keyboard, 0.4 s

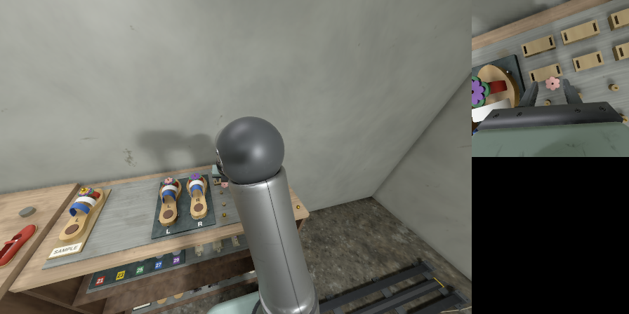R -59 563 559, -11 91 40, 99 9 7, 50. Base. Camera 624, 0 60 80, 100 0 0

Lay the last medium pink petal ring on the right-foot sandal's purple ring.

> d2 f4
